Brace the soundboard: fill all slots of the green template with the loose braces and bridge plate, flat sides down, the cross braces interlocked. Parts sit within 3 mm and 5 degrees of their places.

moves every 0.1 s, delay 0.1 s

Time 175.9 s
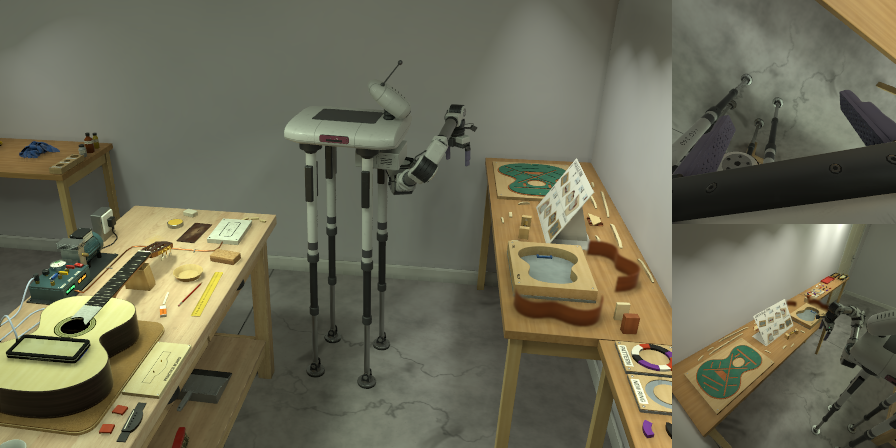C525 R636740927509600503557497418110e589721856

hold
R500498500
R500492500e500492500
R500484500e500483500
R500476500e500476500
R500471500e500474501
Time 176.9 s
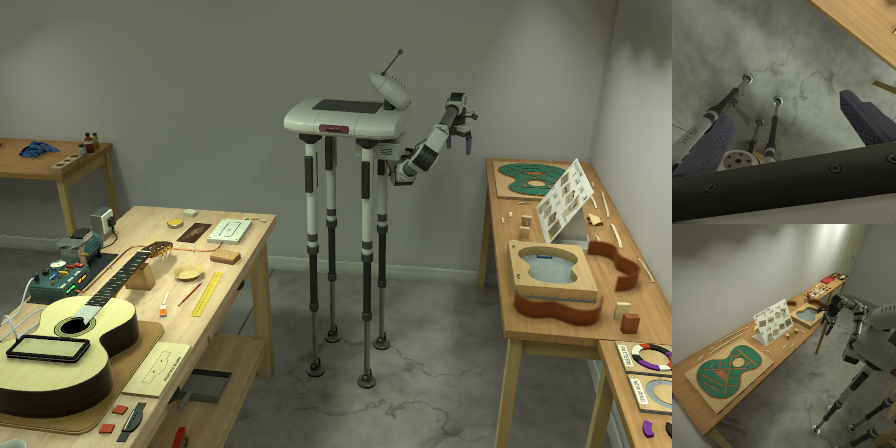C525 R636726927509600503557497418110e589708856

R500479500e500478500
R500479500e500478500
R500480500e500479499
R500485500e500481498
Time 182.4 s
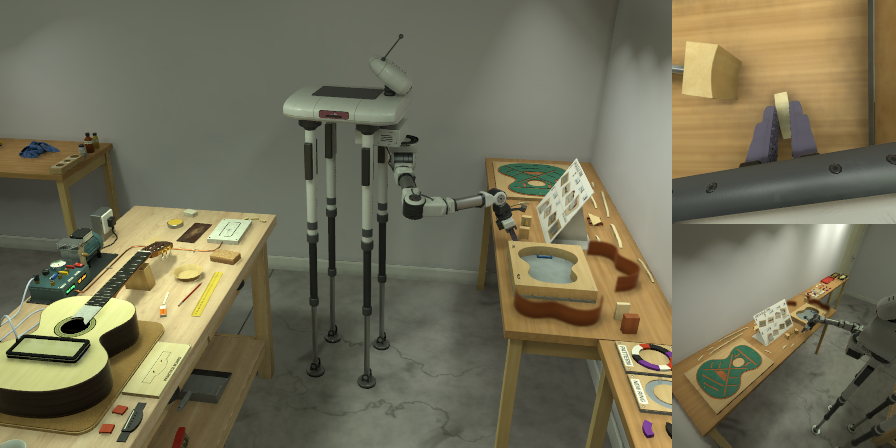C525 R693809864544590500500500400013e579758844

R500495500
R500485500
R501472503500499500500
R501460508500498500500e504482497
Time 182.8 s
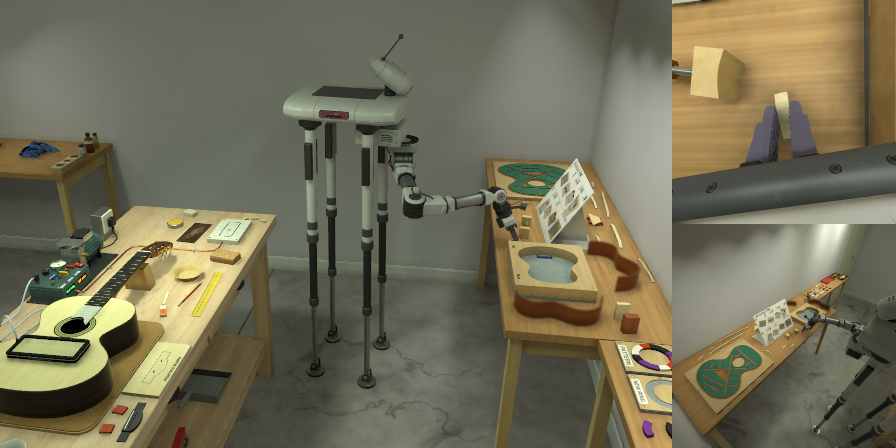C525 R693805864544590500500500400013e579756844

R501457520500495500500e509481498
R502462536500492501500e515482499
R504472549500489501500
R505482556500487501500
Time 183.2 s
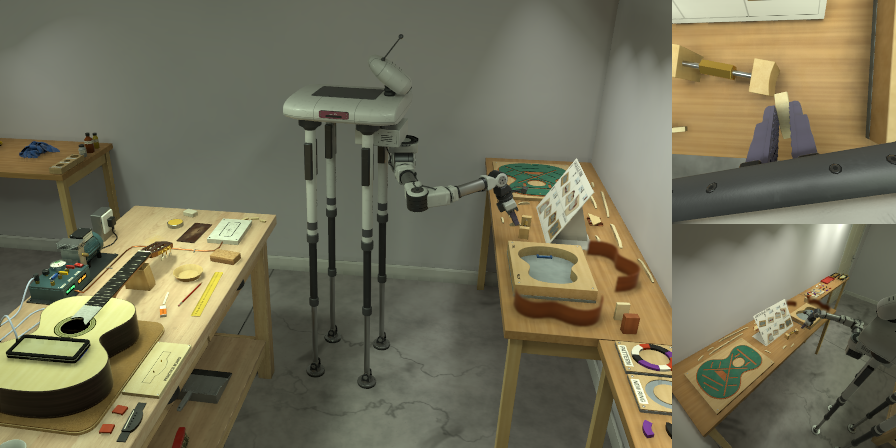C525 R694789874543590503507500400013e582749843

R505491559500487500500
R505496560500487500500
R506499560500486500500
R506501560500486500500
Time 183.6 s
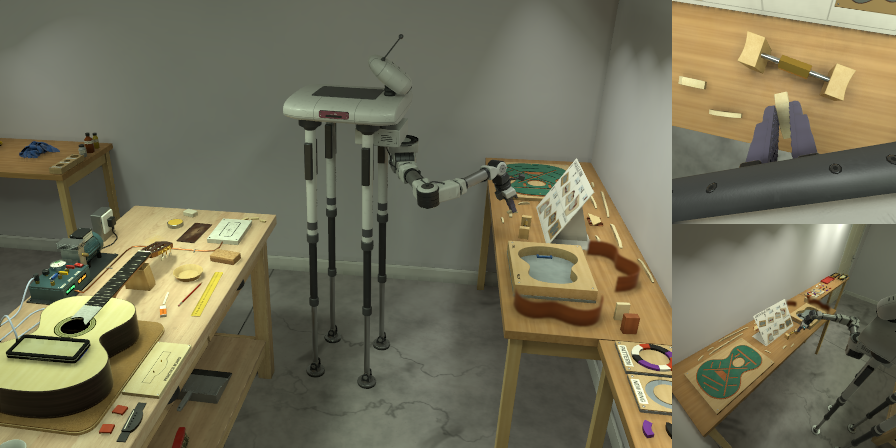C525 R696786897542590510525499403013e592746844

R506503560500487500500
R505504560500487500500
R506505560500487500500
R506505559500487500500
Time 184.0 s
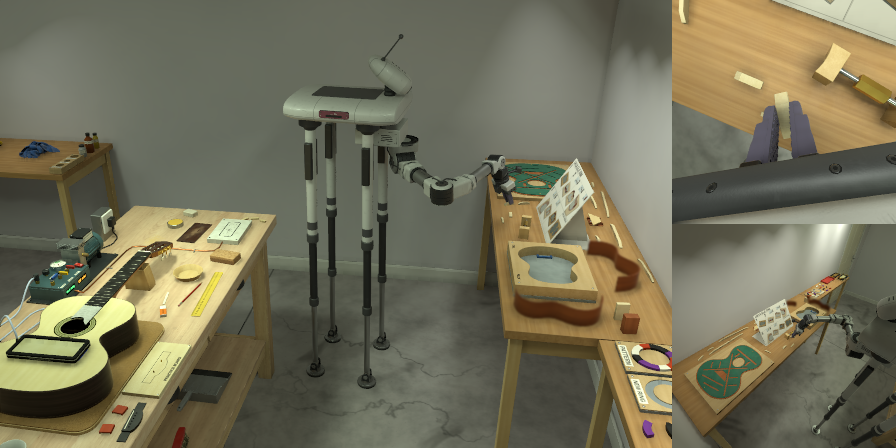C525 R698787921539590518543499410013e607745848

R506504559500487499500e541505522
R506504559500487499500e541505525
R506504560500487499500
R506504559500487499500
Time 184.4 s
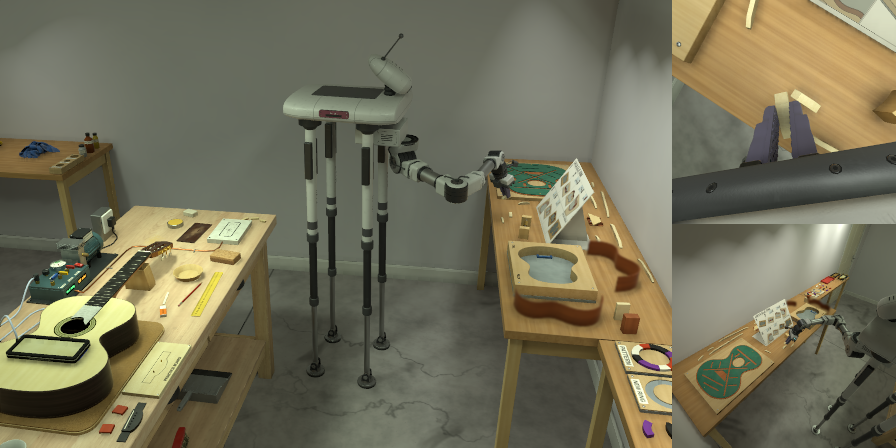C525 R700788944536590524558498419013e623746857

R506503556500488499500
R506502550500489499500
R505501541500491499500
R503500531501493499500
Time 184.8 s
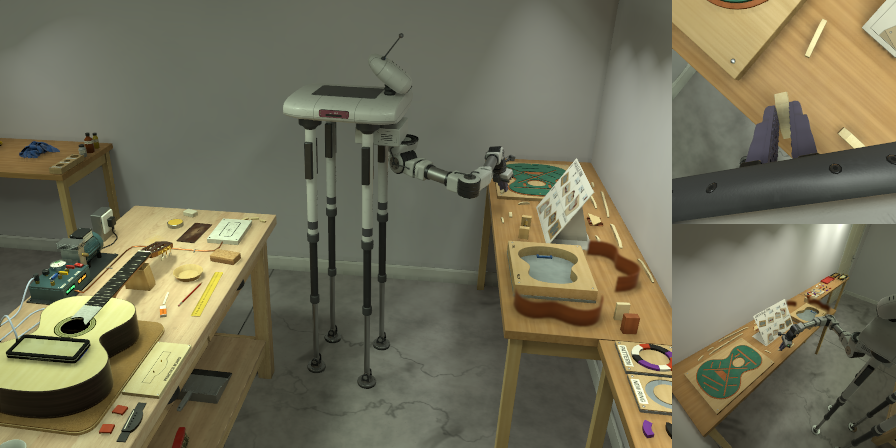C525 R703790966532590529571497429013e638745869

R502499520501496499500
R501500509500498500500
R501500502
R500500500500500500500
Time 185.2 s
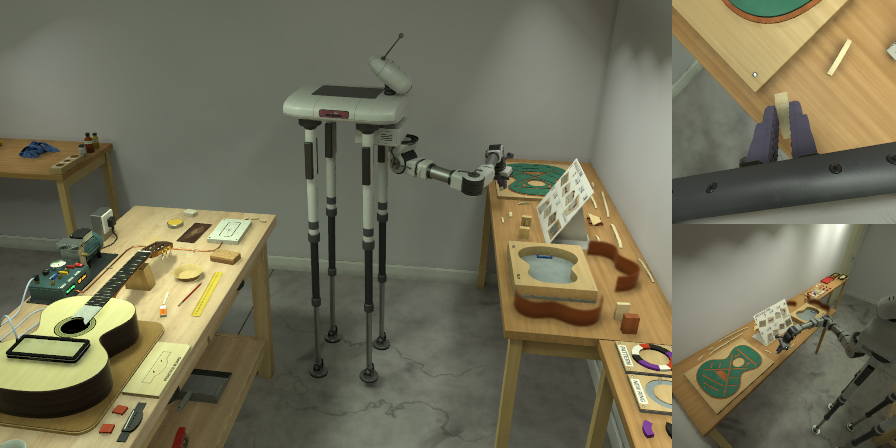C525 R703790973531590531574497433013e644745874

hold
B501500500
B508499502
B522499506
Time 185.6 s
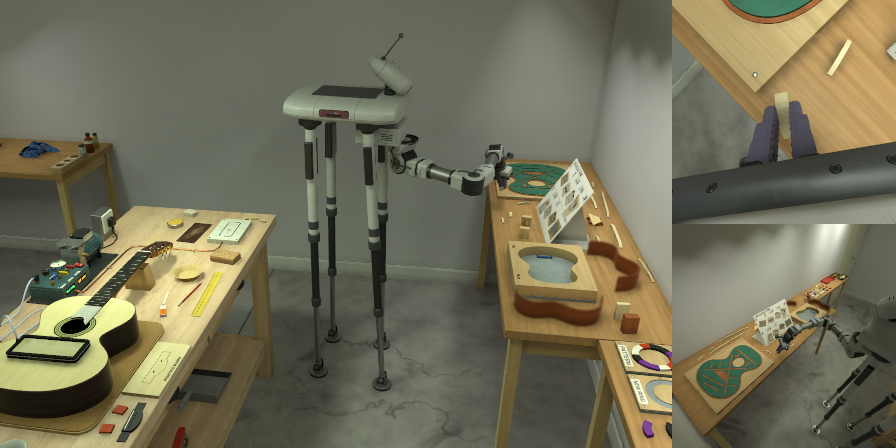C525 R703790973532590531574497433013e644745874

B538498511
B552497514
B560496516
B563496517
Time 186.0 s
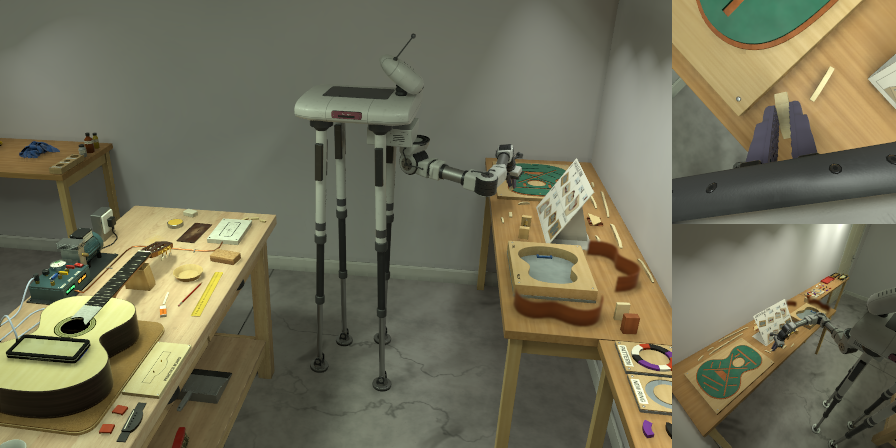C525 R717790973531590532576497435013e657745873

B559497517
B552497515
B540498511
B524499506
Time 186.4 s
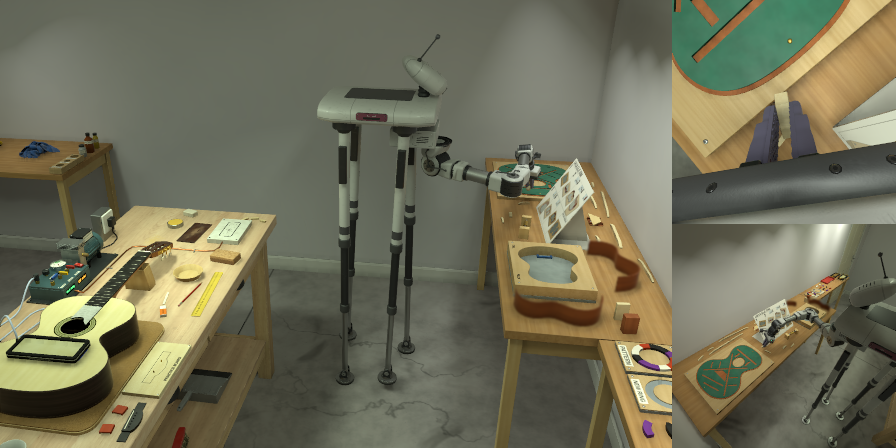C525 R738790974529590533579497439013e683745872

hold
hold
hold
hold
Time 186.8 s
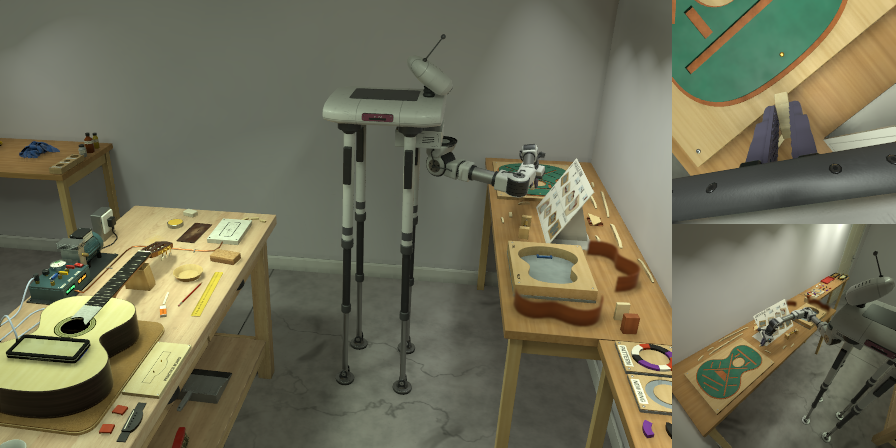C525 R741790975529590534579497439013e690745872

hold
hold
hold
R501501509500497500500
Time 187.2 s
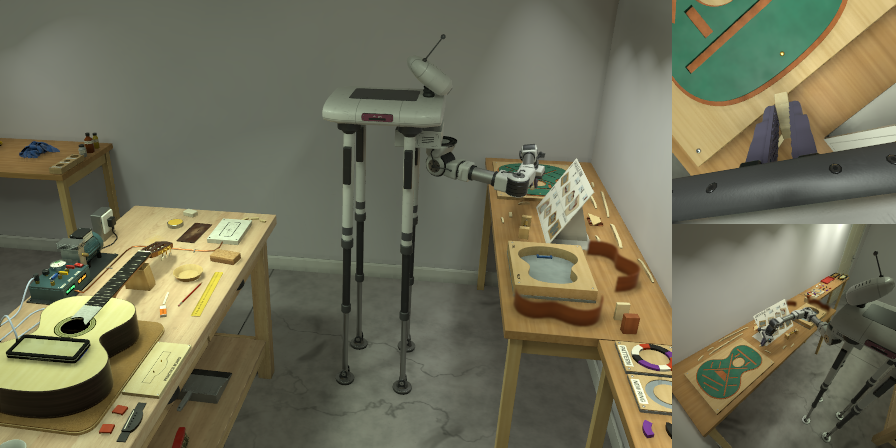C525 R741790975529590534579497439013e690745872

R502502520501494500500
R502504535501490501500
R502505544501487501500
R503506551500484500500
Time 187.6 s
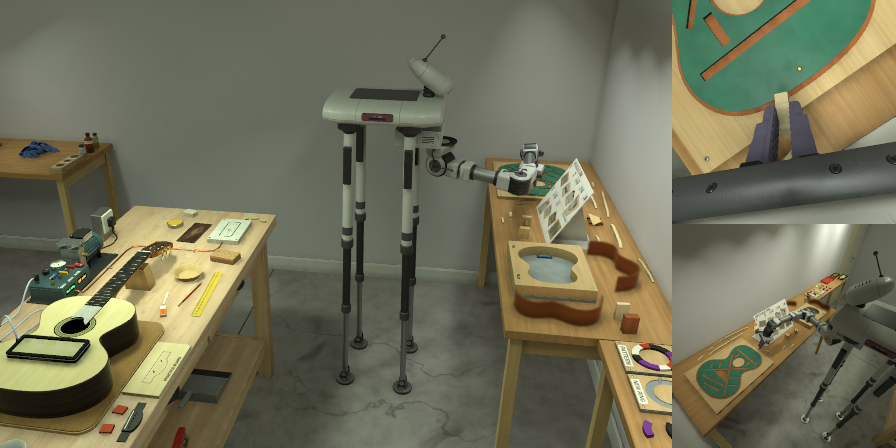C525 R742791984524590537585499447013e693746877

R503507554500483500500
R504507555500483500500
R504507554501485500500
R504507549501487500500
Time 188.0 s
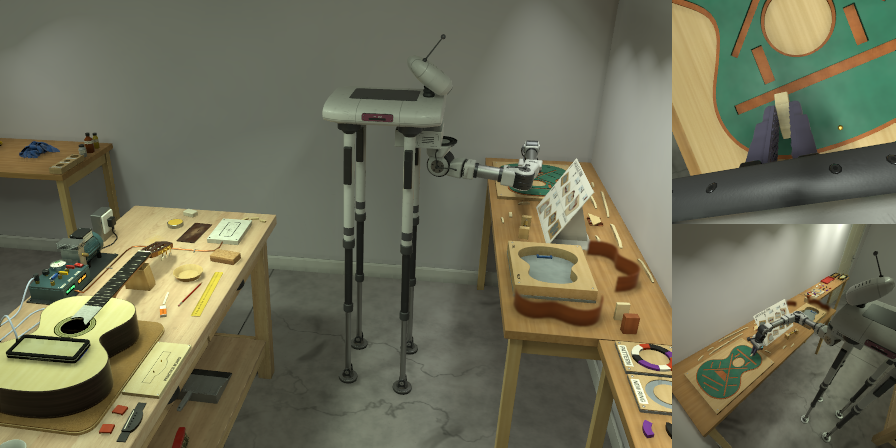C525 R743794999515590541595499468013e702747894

R503508541500489501500
R502510529500492501500
R501511518500495500500
R501508508
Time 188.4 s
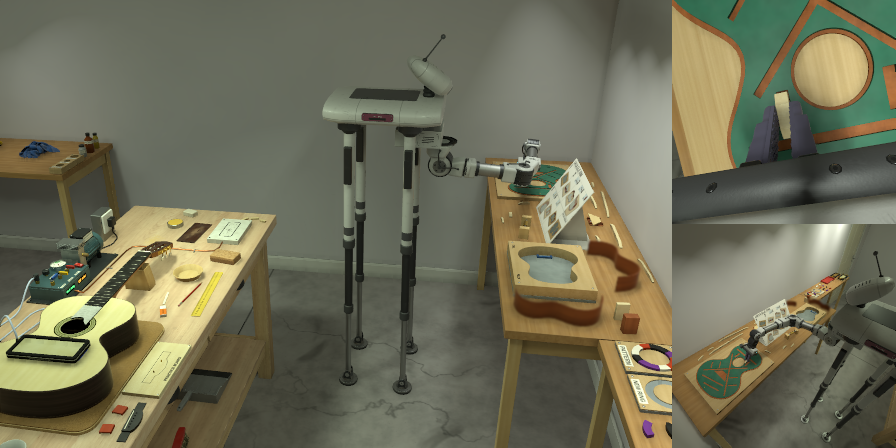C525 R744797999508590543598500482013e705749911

hold
hold
hold
R499506498
R499512496
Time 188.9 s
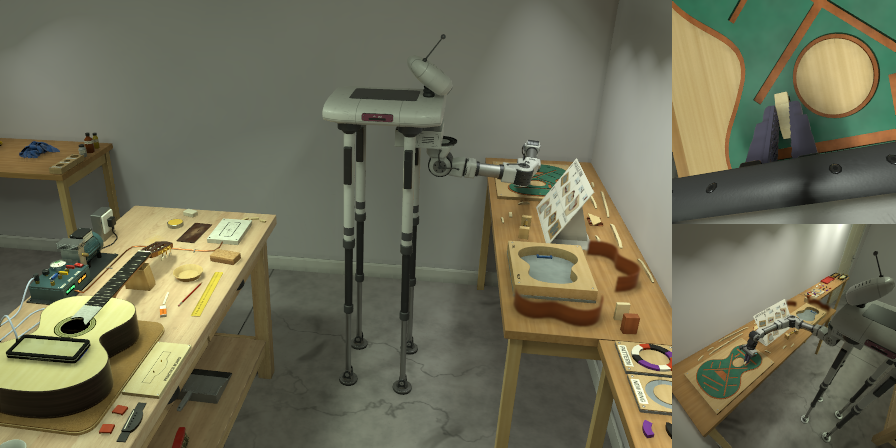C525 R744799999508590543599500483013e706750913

R499514496
R500511498
R500507500
hold
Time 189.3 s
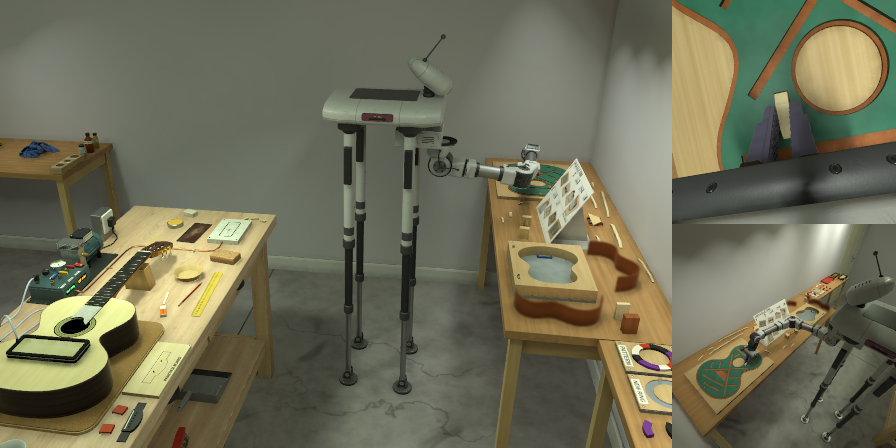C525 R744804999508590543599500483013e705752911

hold
R500501501500500501511
hold
hold
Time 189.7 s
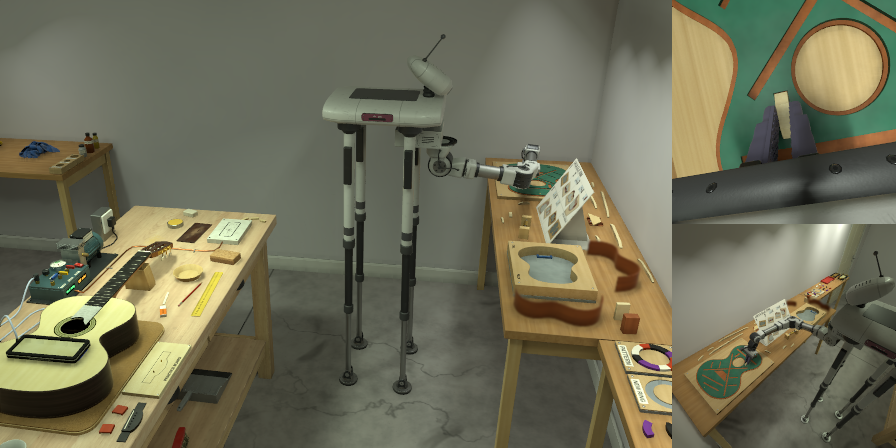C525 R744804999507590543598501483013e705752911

hold
R500501500
hold
R500495500
R500485500
